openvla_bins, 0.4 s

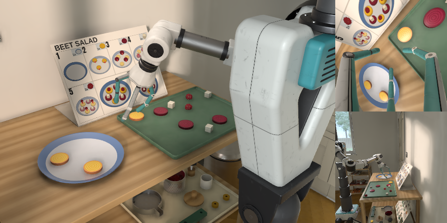R -141 -7 1229, -39 65 66, 73 65 -21, 79, tips 0 -46 199, 40 23 200, -40 23 200. Base. Camera 686, 2 -87 -49

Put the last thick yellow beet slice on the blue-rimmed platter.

145 119 169 128 135 133 115 128 128 128 128 128 128 128 128 128 128 128 128
